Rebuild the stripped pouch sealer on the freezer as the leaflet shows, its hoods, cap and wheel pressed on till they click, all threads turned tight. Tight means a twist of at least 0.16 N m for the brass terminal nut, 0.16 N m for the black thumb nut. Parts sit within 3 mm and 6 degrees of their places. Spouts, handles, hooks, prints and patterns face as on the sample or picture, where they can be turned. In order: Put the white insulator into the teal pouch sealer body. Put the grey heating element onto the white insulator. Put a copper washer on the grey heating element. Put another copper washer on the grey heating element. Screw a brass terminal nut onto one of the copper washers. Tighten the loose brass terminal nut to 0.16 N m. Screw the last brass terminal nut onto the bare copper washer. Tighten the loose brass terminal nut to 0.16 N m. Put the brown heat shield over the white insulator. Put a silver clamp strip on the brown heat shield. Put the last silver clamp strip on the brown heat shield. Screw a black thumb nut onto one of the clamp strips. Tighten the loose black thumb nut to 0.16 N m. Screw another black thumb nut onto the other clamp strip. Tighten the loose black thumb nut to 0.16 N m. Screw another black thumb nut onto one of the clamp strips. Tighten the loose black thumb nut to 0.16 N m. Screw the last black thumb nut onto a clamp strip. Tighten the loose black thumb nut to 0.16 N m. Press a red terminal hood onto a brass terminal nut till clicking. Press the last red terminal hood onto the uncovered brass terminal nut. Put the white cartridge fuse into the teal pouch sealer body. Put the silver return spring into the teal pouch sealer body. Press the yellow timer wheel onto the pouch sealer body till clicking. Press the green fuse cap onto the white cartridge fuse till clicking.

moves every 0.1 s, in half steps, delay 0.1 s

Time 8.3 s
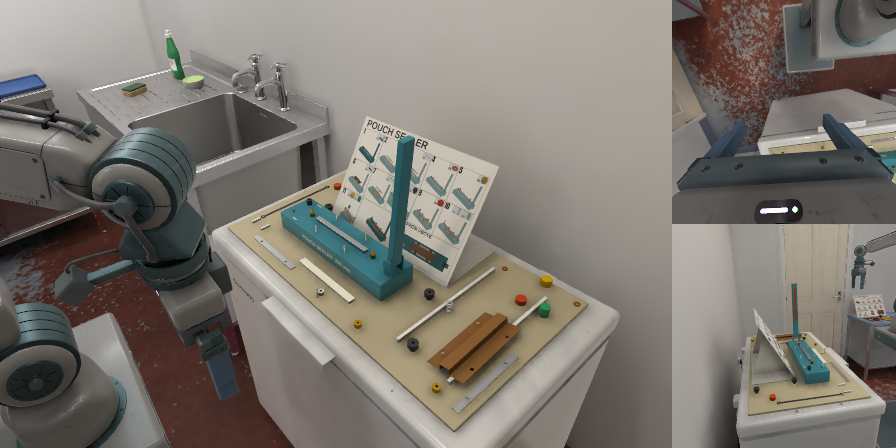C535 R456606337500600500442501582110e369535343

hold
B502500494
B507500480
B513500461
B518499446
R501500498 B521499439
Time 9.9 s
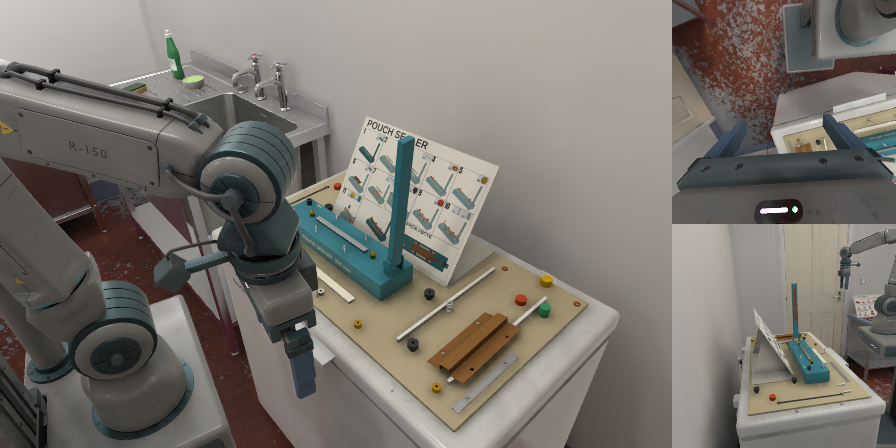C535 R486606347500600500448500586110e398535357

B532501536
B515500516
R496500495
hold
hold
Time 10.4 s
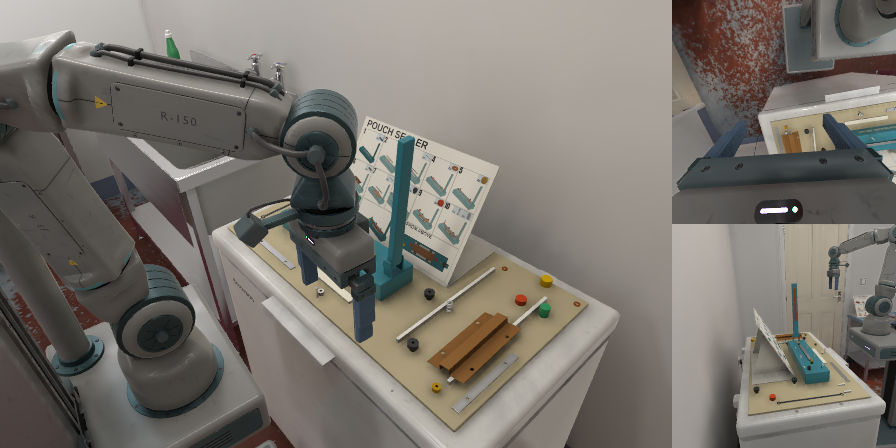C535 R492606354500600500444501583110e405535362

hold
hold
hold
B503500502
B514500510
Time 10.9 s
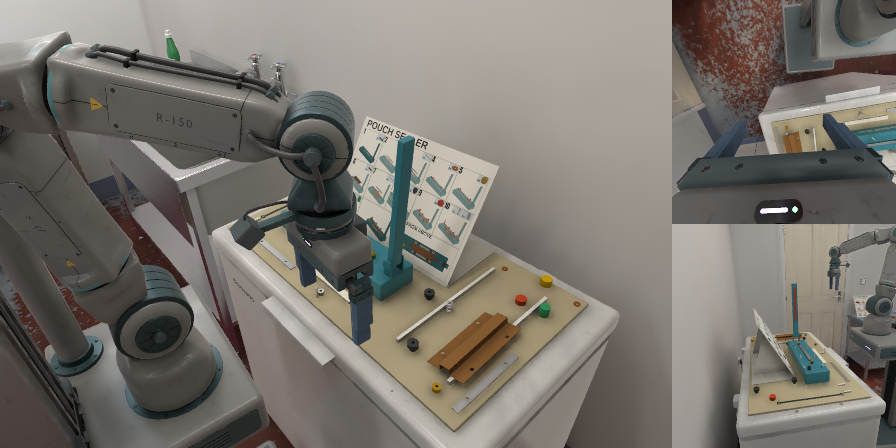C535 R492606354500600500444501583110e406535362

B529501521
B539501530
B539501529
B528501520
B512500509
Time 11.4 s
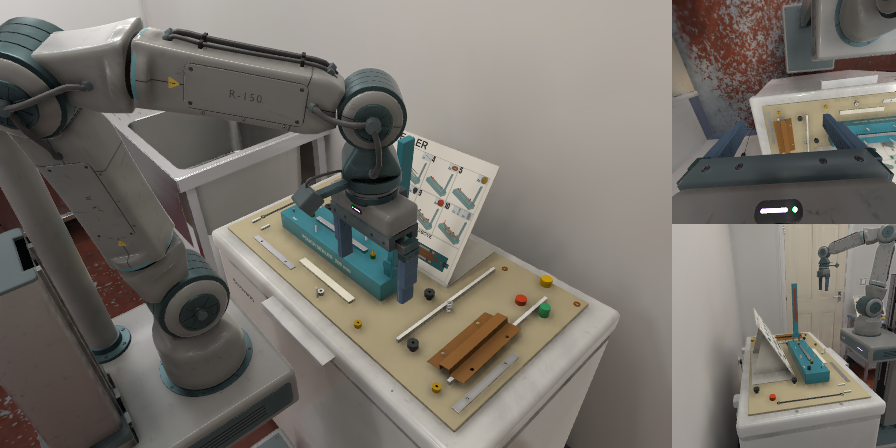C535 R508606372500600499437501578110e420535372

hold
hold
hold
hold
hold
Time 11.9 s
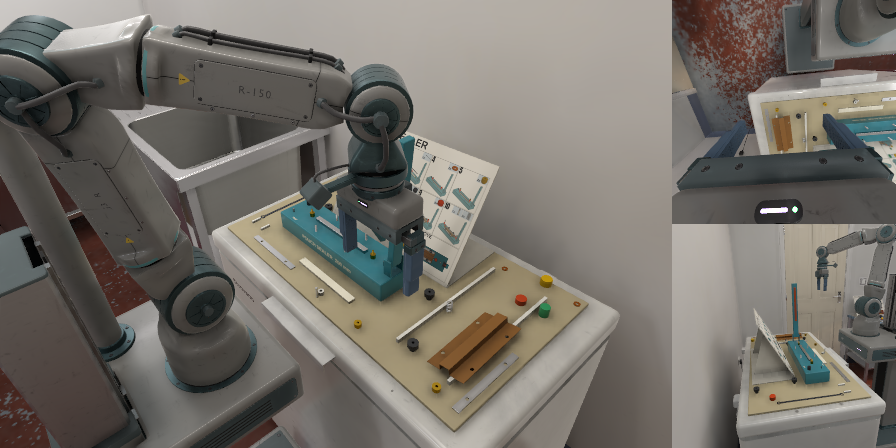C535 R507606372500600500437501578110e420535372

R499502502500498500500
R496510515500492500500
R493520530500484500500
R489536542500474500500
R487552555500468500460
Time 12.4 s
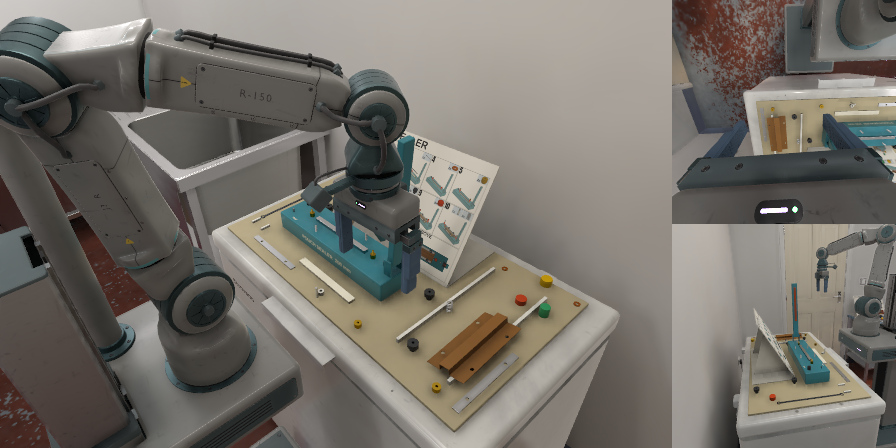C535 R505612379500600500426501568105e420535371

R484566565500462500460
R482572571500458500460
R481572576500454500469
R483570577500454500500
R480570577502454501500
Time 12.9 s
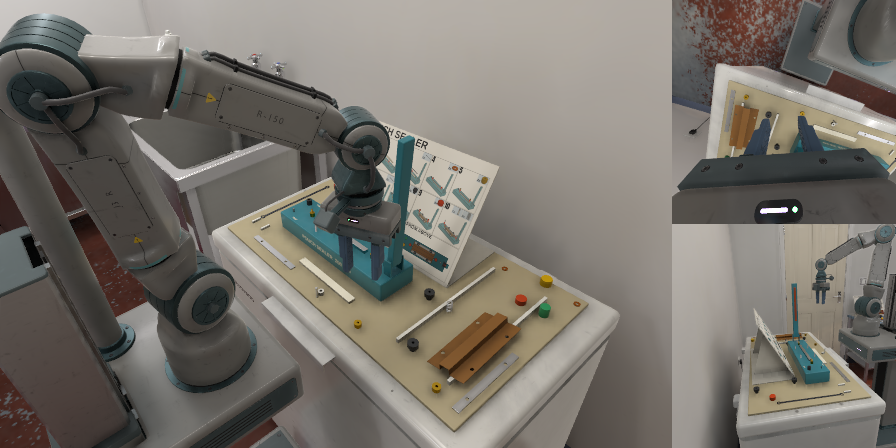C535 R501629397500600499407501537039e425534373

R480572577503454500500
R481572576501454498500
R481572576500456500500
R483572577500456500500
R484572575501456498500
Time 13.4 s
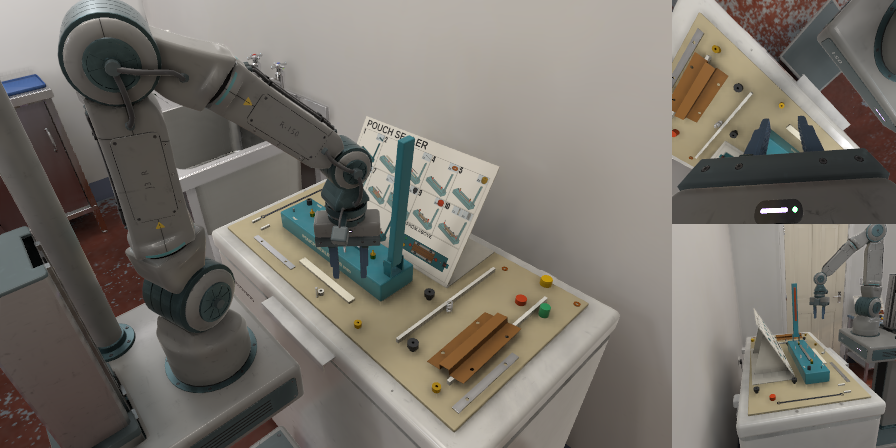C535 R496649418500600499400500494039e438532388

R482572574503454500500
R482572574502454501500
R483570577500456500500
R482568574501456498500
R484560565503460500500
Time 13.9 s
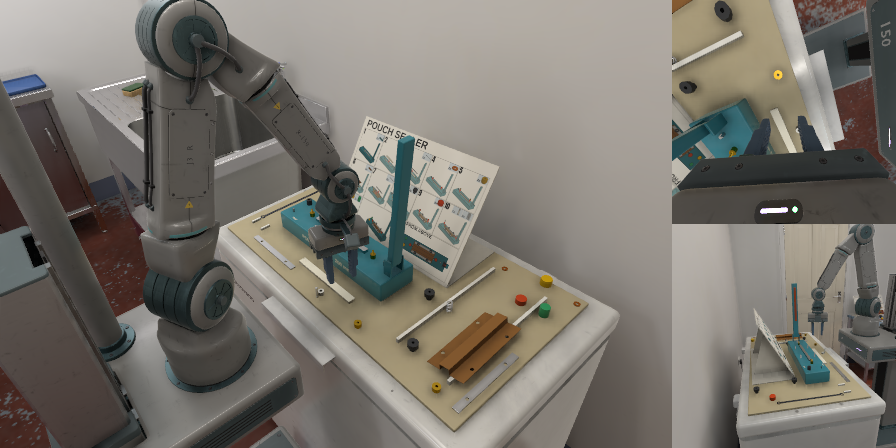C535 R490671440501600499413500450039e449537414

R489550554502468501500
R493540540502478501500
R494532525501486498500
R496518512501494498500
hold
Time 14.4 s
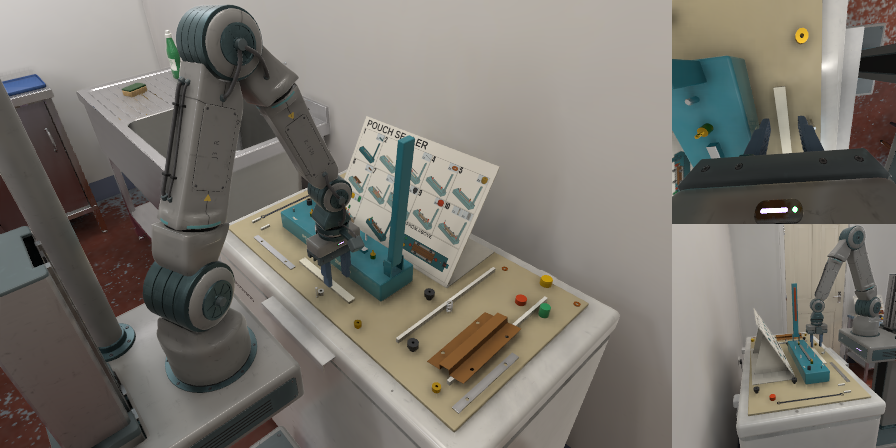C535 R489679448501600500422500437039e455542425

hold
hold
hold
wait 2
R502516501
R502530501499498502500
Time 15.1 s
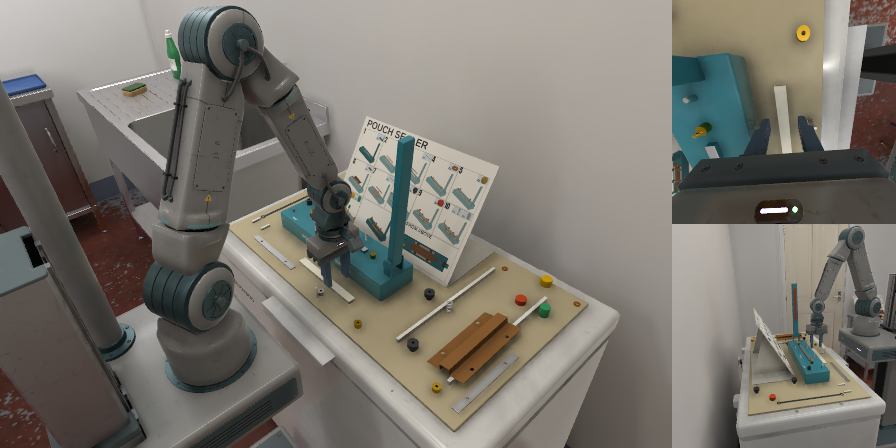C535 R489680448501600500422501437039e456543426

R502534501e525520526
R501530498e522518521
R500522500e516512515
R500512500e510508507
R500506500e505502504
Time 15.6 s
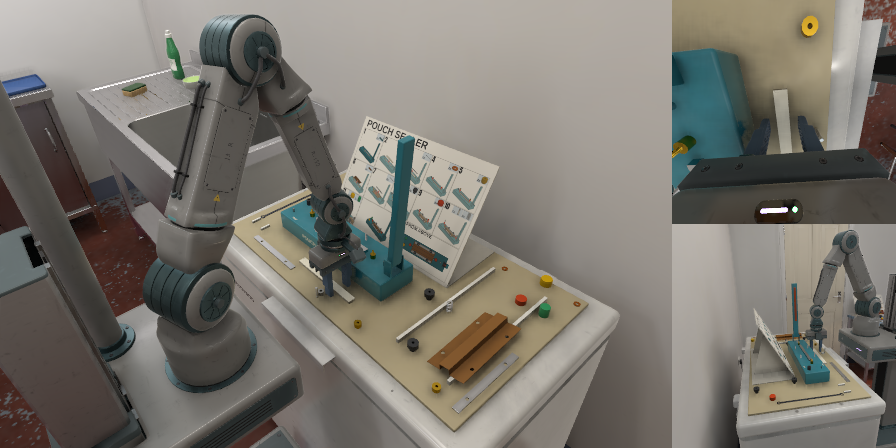C535 R489687448500600500423500437039e462547431

Re502500501
hold
hold
R500498500500500500475
hold
hold
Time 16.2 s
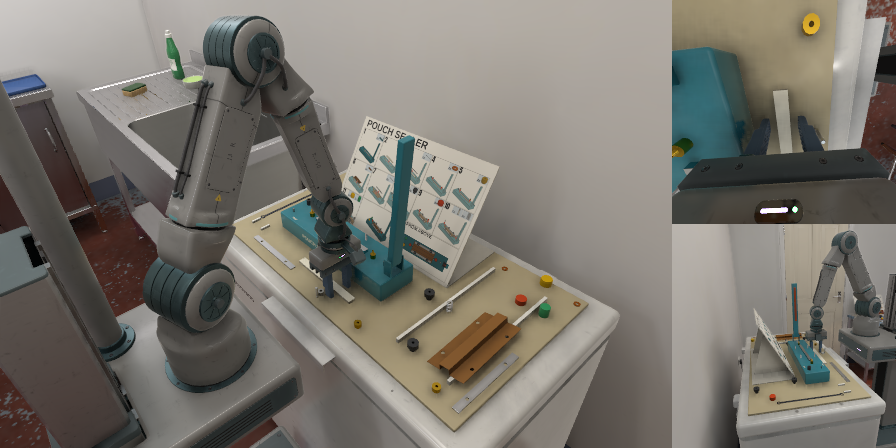C535 R489687448500600500423500437018e462547431

hold
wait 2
R500484500
R499464502501500498500
R492446511502498497500
R488436523504496495500
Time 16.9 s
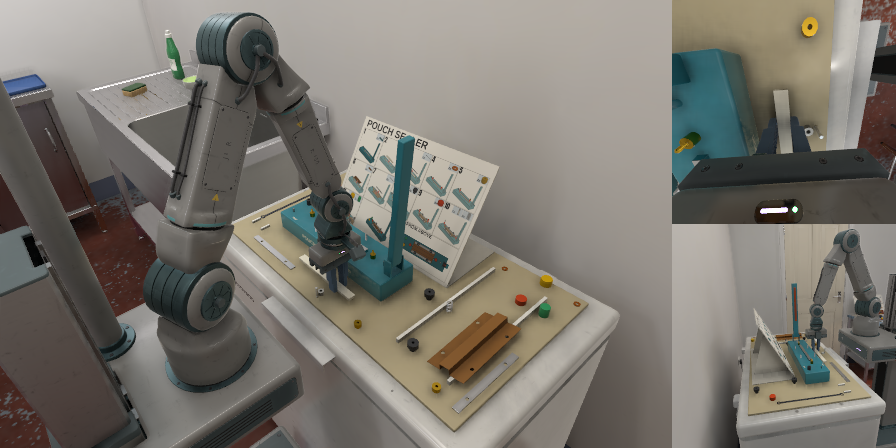C535 R488680449501600501423501436018e456543427

R500432543504496491500
R516432559506496489500
R527444570506502489500
R535462574507508488500
R537486568507506488500
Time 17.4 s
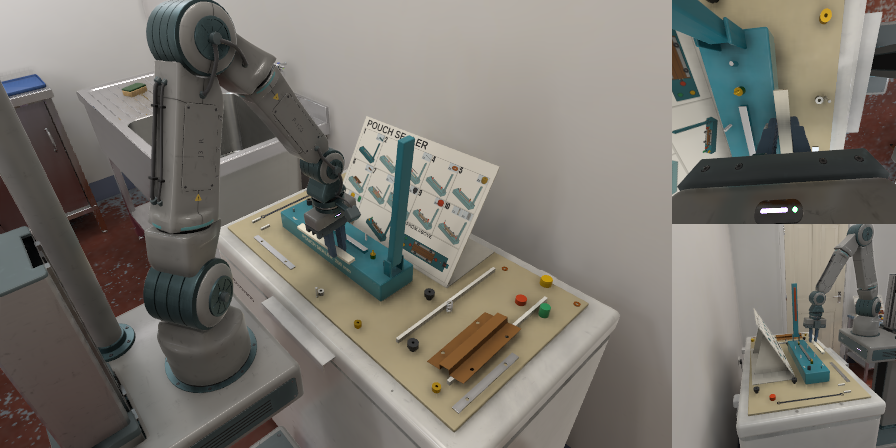C535 R493665465511599505423512437018e446539423

R534508555506500492500e505518544
R524524535504498495500e509520542
R511528518
R504518505
hold
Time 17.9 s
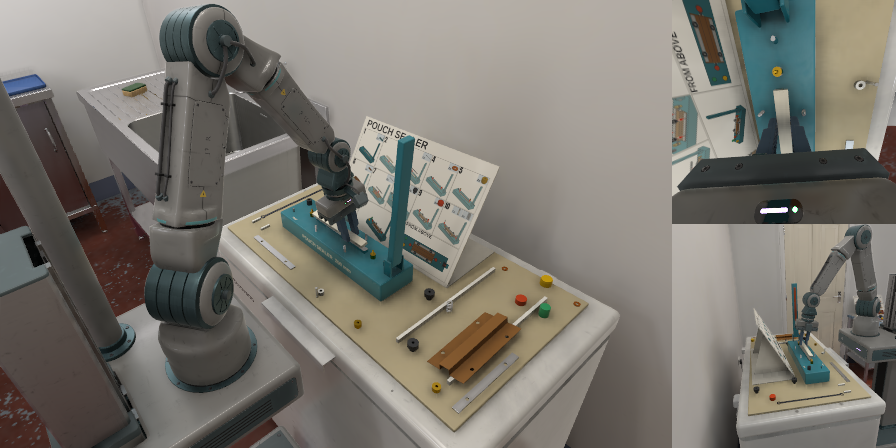C535 R498669473515599508424517437018e448543431

R500500500
hold
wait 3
R500502500500498500500
R502506501
R503506500
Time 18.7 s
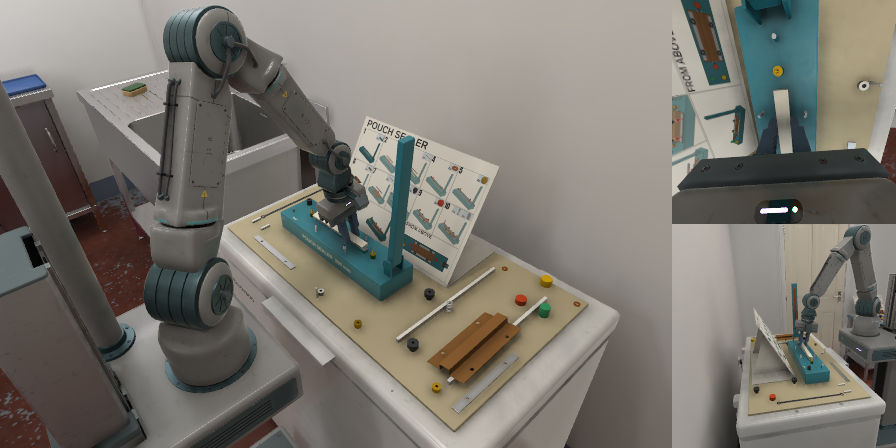C535 R498670474515598508424517437018e448544432

R503506500
R506504499
R510502497499500502500
R508502499494500508500
R506502499486500515500
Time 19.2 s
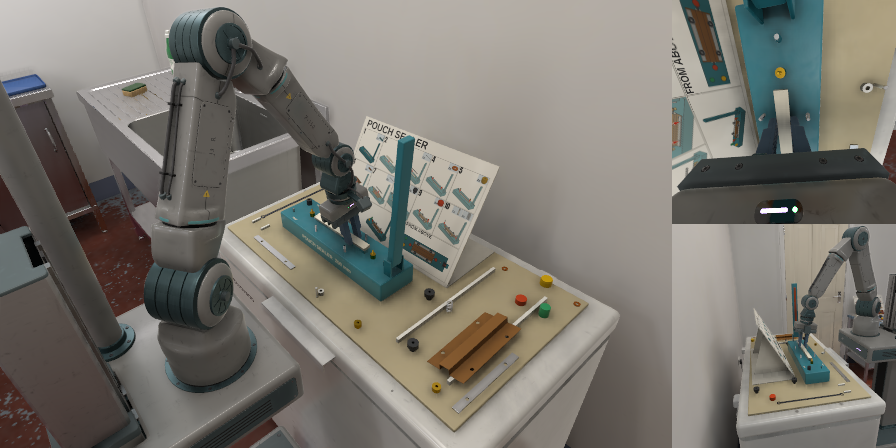C535 R499671474512599507424514436018e451545433

R504506498487500518500
R501510498491502516500
R500510500496502509500
R498508499
R498504499500500500500
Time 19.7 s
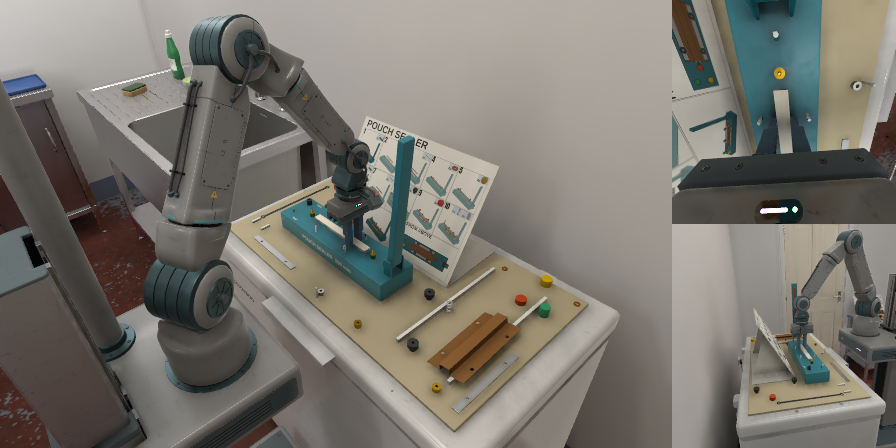C535 R499672473501600500423500436018e456548436

hold
hold
R500502500500500500510
hold
hold
hold
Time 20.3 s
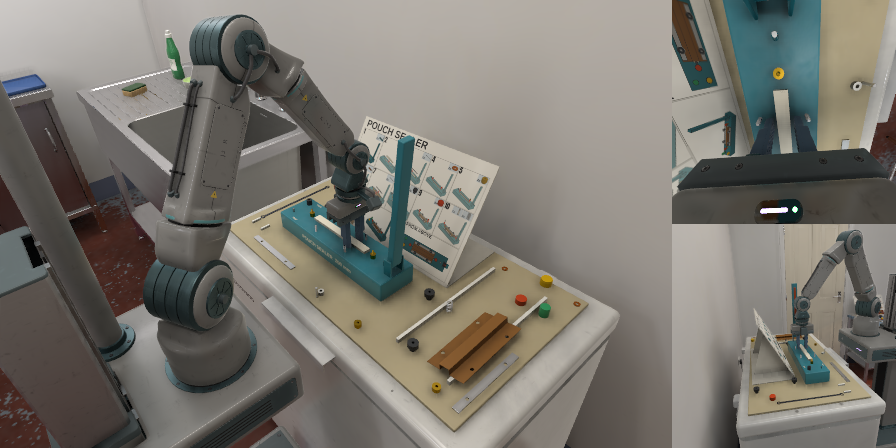C535 R499673473501600500423500436028e456548436

hold
hold
R498484503500502500500
R494468511500506500500
R479470532500520500500
R464482555500536500500
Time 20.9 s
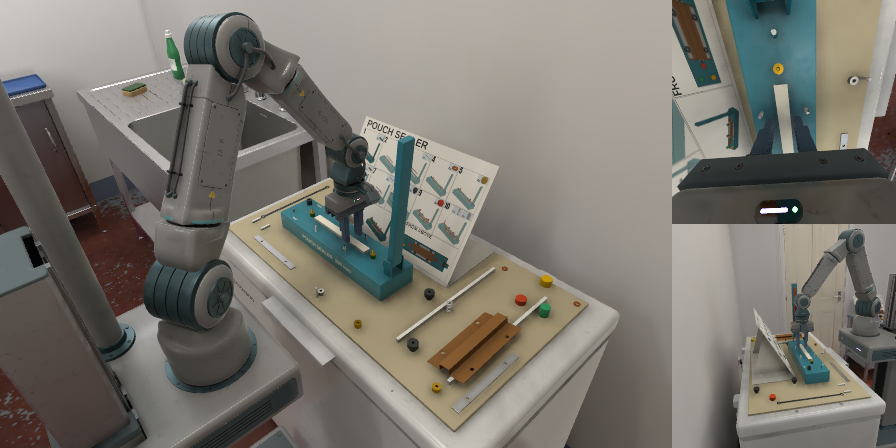C535 R497668476501600500419500442028e453546435

R451488573500546500500
R444486578500550500500e452512537
R439486579500552500500
R436488579500554500500
R433492577500554500500
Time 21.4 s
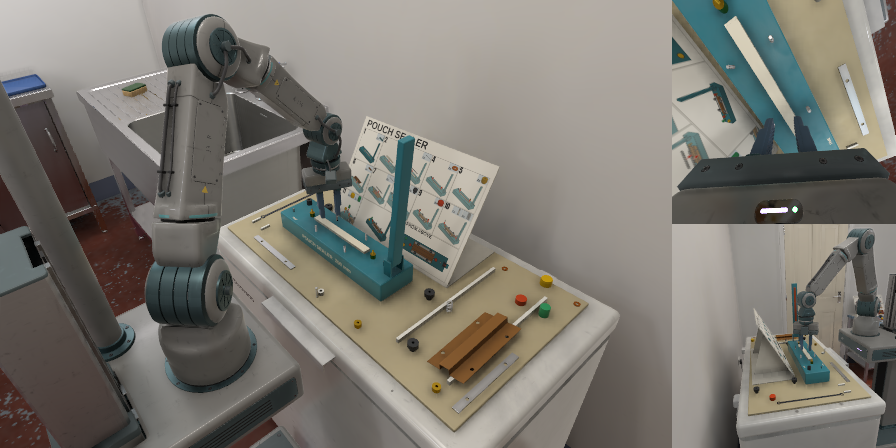C535 R482664497501600499401500485028e440550444

R431496576502554501500
R428502573502554501500
R429510572500554500500e444532538
R428518569500556500500e443540542
R430526567501556498500
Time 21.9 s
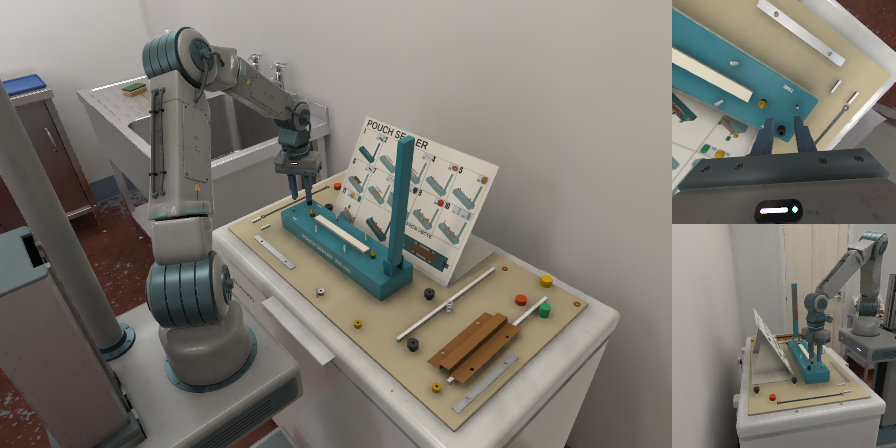C535 R461667519500600500408500540028e426558455

R435532566501554498500
R442538564502552501500
R452540557502546501500
R464538545502538501500
R473534532502526501500
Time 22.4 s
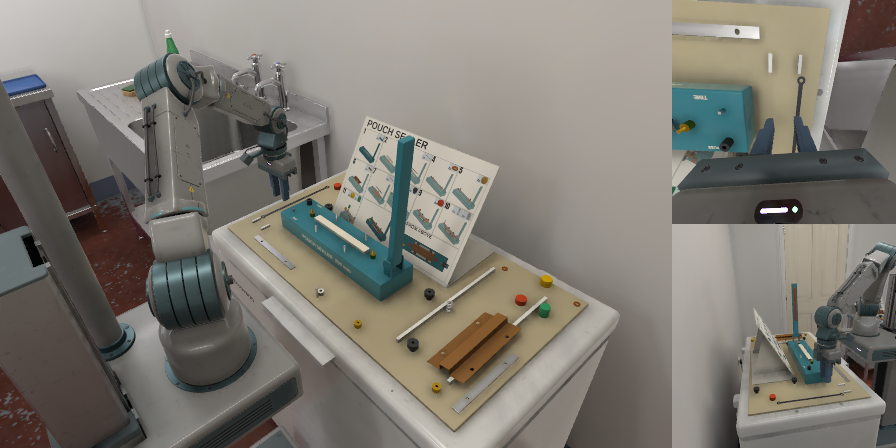C535 R448676533500600500431500573028e416571465

R484528521500516500500
R493516510500508500500
hold
hold
hold
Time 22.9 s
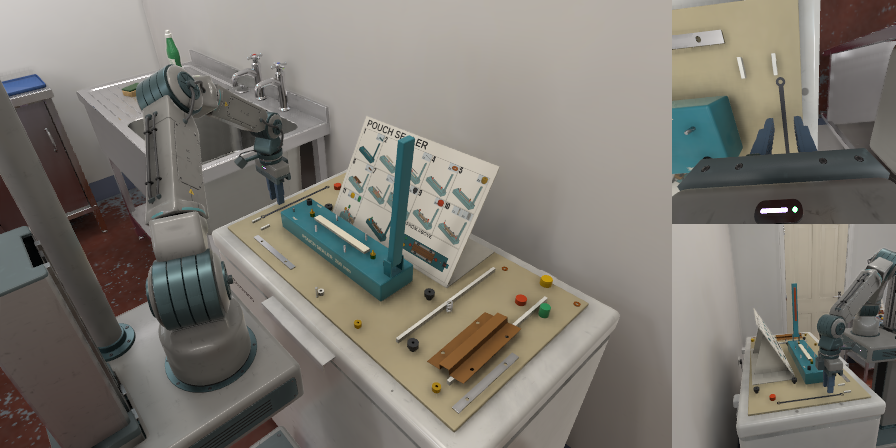C535 R446680536500600500437500578028e415575468

hold
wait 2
R500516500
R502530501
R502536501e496522512
R501532498
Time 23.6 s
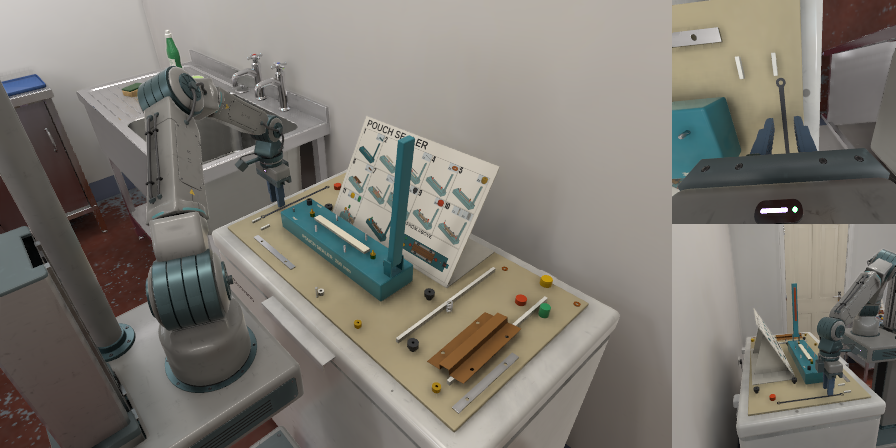C535 R446685536500600500437500578028e415578470

R500522497
R501514498
hold
hold
R500506500500500500479
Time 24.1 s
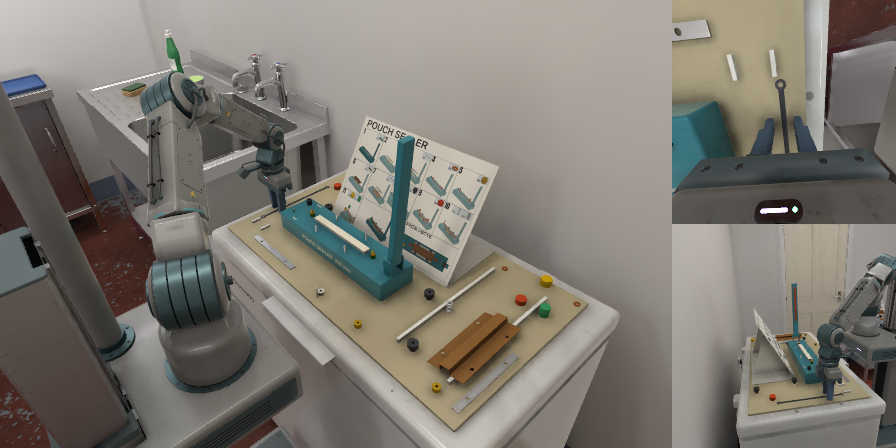C535 R446687536500600500437500578028e415580470

hold
hold
hold
hold
R500506500500500500497
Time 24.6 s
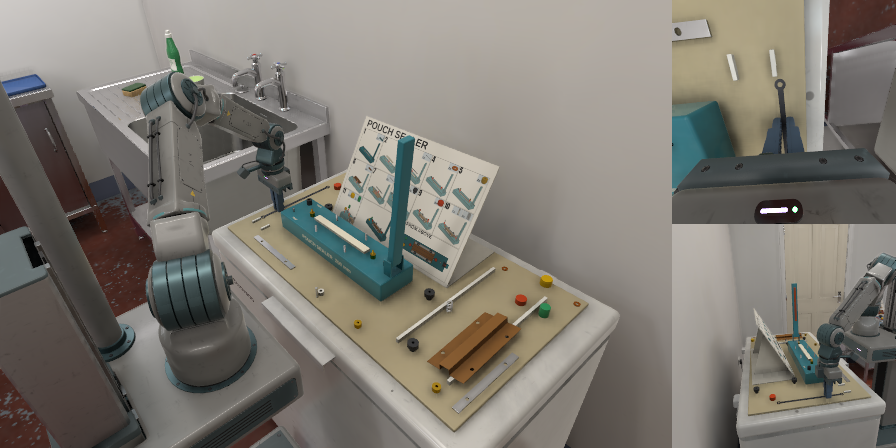C535 R446687536500600500437500578006e415580470

hold
hold
R498488499
R496468495500504500500
R489448482500518500500
R479438464500532500500
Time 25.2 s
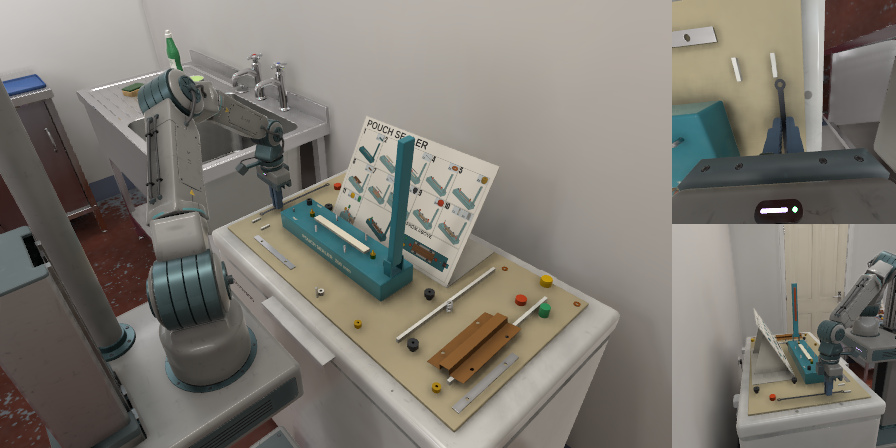C535 R445681534500600500441500581006e414576467

R475432446500546500500
R481432436500558500500
R506438429500566500500e470448443
R534450428500568500500
R561468436500566500500
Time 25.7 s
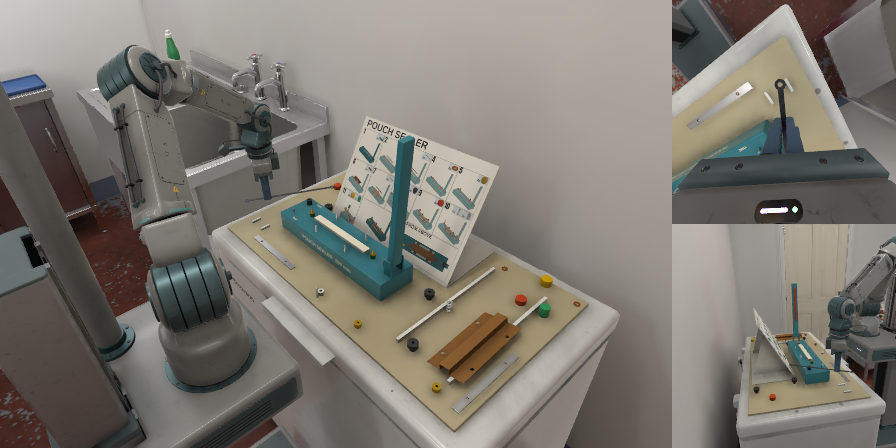C535 R444665517500600501492499600006e406561452

R580486443498562499500
R588500449497562500500
R590508450500562500500e522504514
R589508451500560500500e522508517
R585504453500560500500e525508516
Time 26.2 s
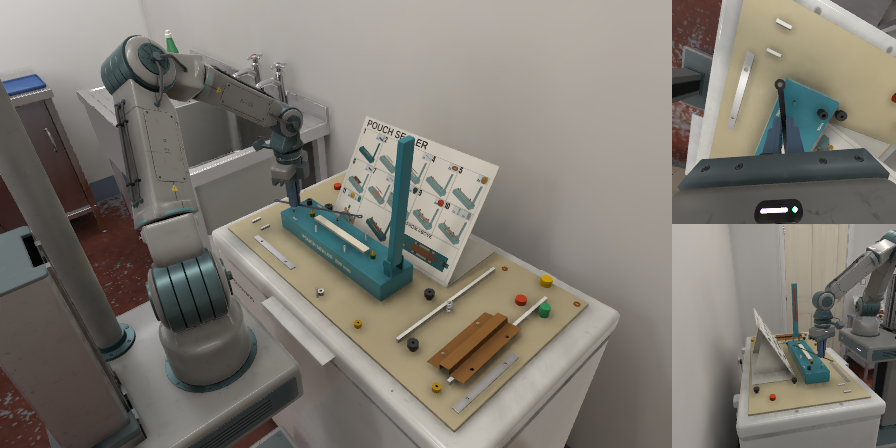C535 R467664503500600500549500587006e412559453

R576502459500554500500
R564500465500544500500
R542510477498530499500
R524520485498518499500
R509516494
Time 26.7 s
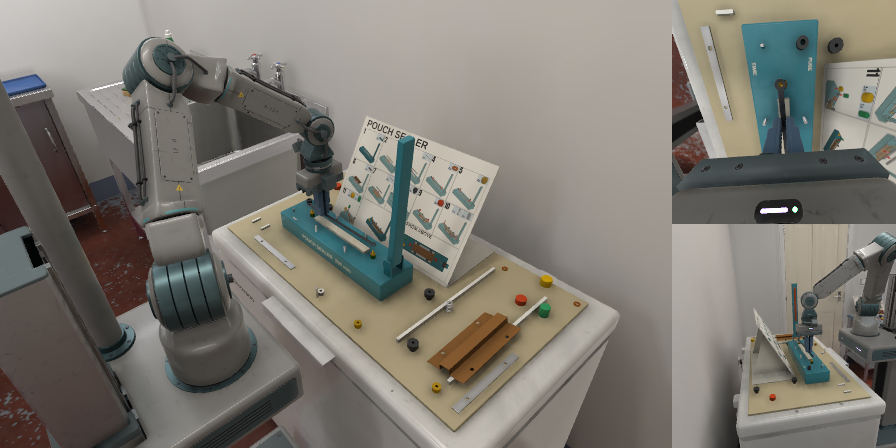C535 R481667495500600500577500564006e418561457

hold
R500500500
hold
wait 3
R497500500
R497502500
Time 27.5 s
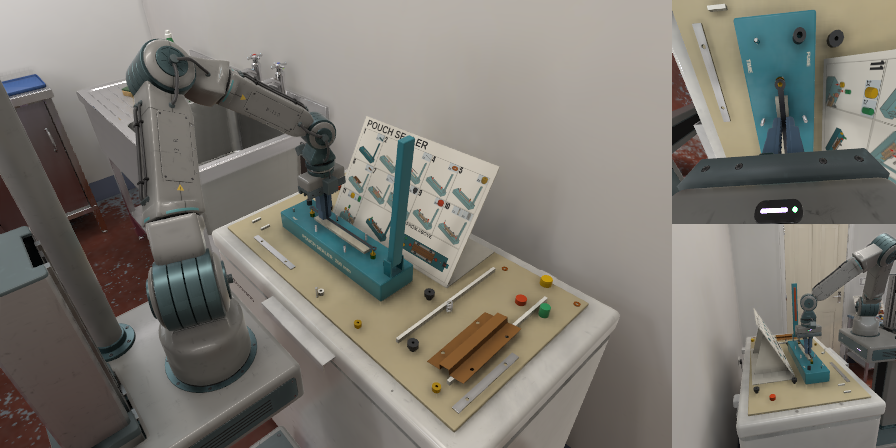C535 R482668495500600500577500564006e418562457

R497506500
R500510500
R501510498
R501510498
R500510500
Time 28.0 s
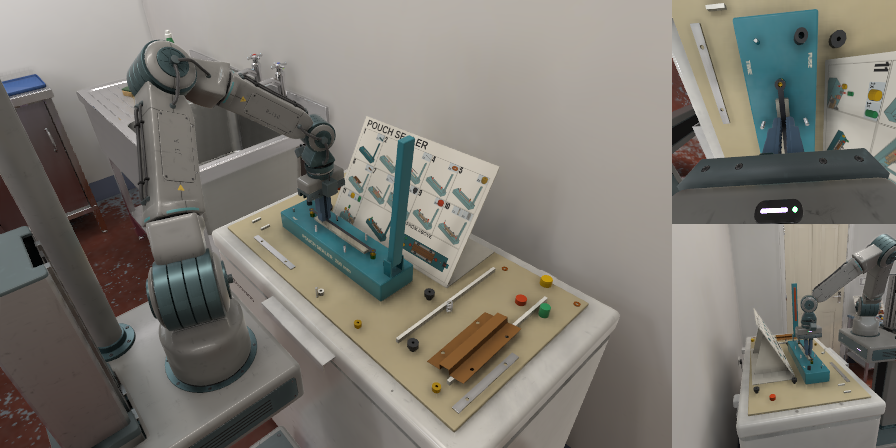C535 R481670495500600500577500564006e418563458

R500510500
R500506500
hold
hold
R500500500502500501505
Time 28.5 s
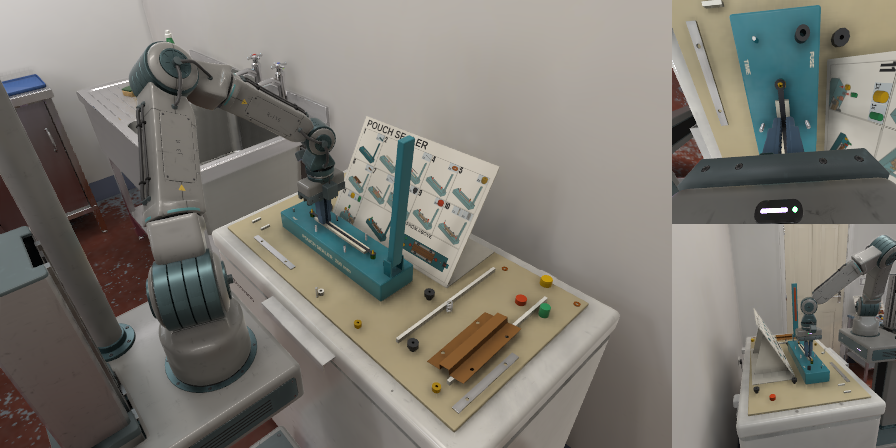C535 R481671495500600500577500564006e418563459

hold
hold
hold
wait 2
R503486492500496500500
R506472482500490500500
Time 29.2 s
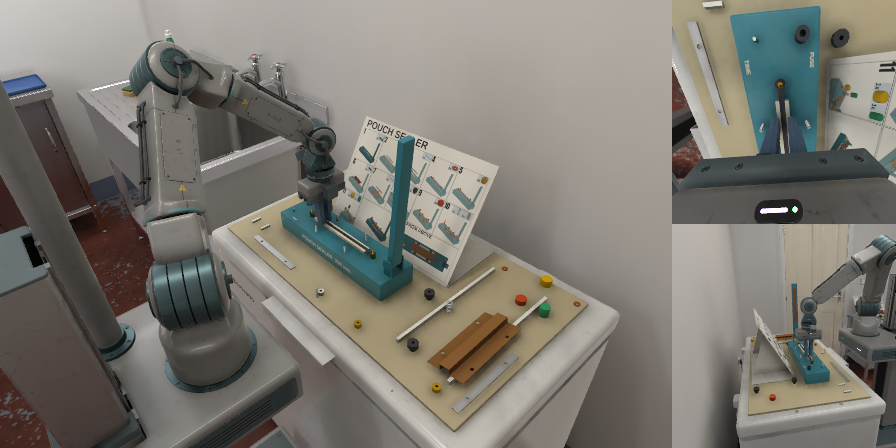C535 R482669494500600500575500566011e419562458

R513470460500476500500
R520478433500460500500e522462461
R527488413500448500500
R529494404500444500500
R529496402500442500500
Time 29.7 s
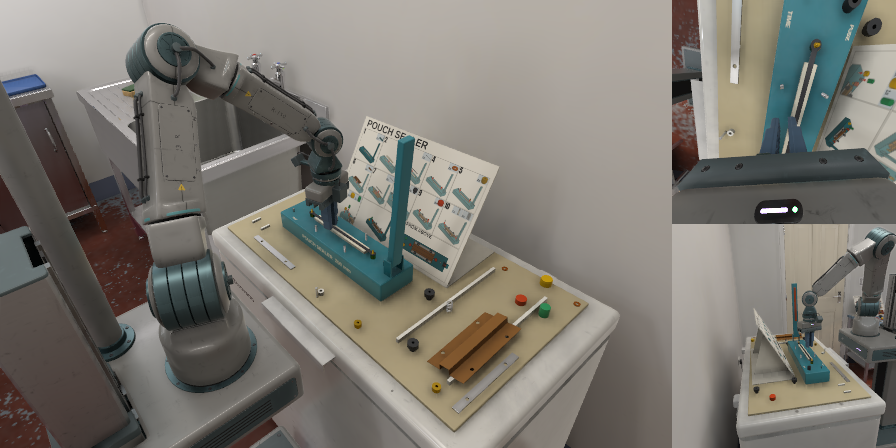C535 R487665476499600501547499589011e426551446

R528500399500440500513
R528504399500440500500
R530506400500442500500
R531508401500440500500
R534508401500438500500e547486460
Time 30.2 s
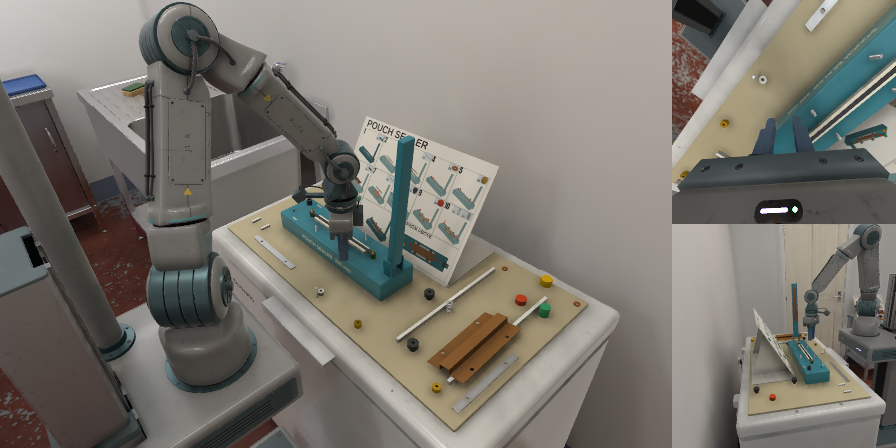C535 R495666449499600502492498600024e441542430

R543510405498436499500e550492470
R545512416498438499500e554498475
R530508447500462500500
R510504480500486500500
R500500500
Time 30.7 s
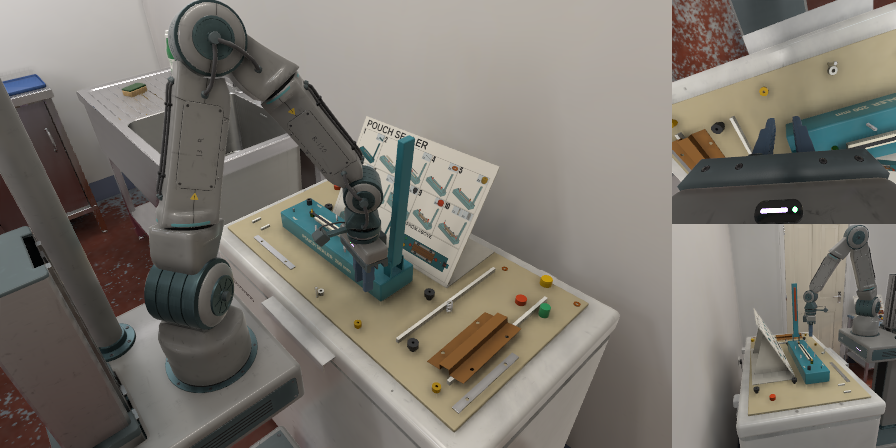C535 R503669432499600502453498588024e451541424

hold
hold
hold
hold
R501502498499500502500
R501504496499498502500e507502498
